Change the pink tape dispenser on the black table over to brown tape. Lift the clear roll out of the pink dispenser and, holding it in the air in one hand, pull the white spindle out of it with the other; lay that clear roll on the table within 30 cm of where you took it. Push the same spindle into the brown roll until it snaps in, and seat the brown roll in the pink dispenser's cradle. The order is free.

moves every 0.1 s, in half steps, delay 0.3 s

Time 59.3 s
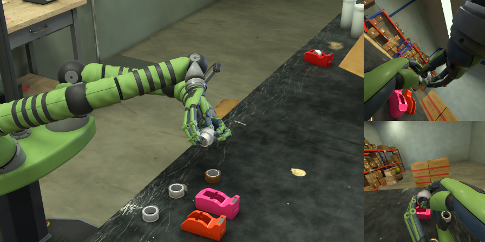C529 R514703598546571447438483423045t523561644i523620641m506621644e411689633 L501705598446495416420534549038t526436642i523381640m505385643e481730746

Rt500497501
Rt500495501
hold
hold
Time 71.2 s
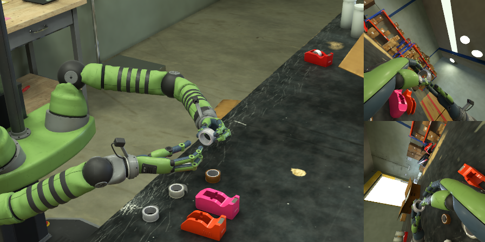C529 R490697580554490584583526450021t520567641i523604644m506602644e351737558 L500705597446495416420534549038t526436642i523381640m505385643e481730746

hold
hold
hold
hold
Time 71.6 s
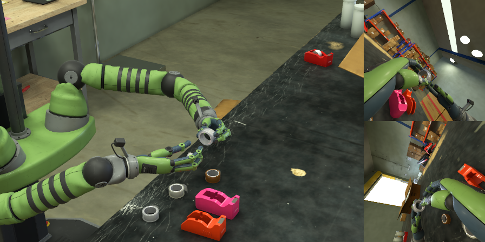C529 R490697580554490584583526450021t520567641i523604644m506602644e351737558 L500705597446495416420534549038t526436642i523381640m505385643e481730746

hold
hold
hold
hold
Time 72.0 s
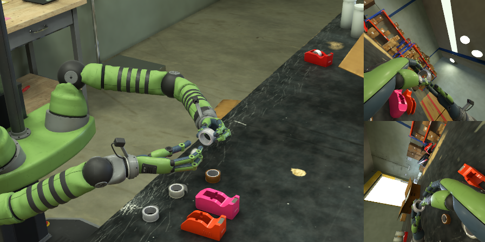C529 R490697580554490584583526450021t520567641i523604644m506602644e351737558 L500705597446495416420534549038t526436642i523381640m505385643e481730746

hold
hold
hold
hold
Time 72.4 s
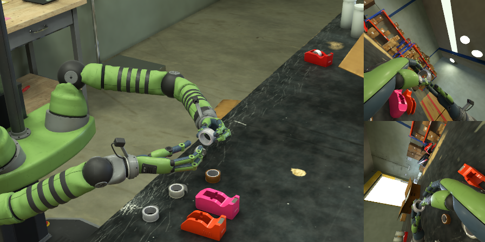C529 R490697580554490584583526450021t520567641i523604644m506602644e351737558 L500705597446495416420534549038t526436642i523381640m505385643e481730746

hold
hold
hold
hold
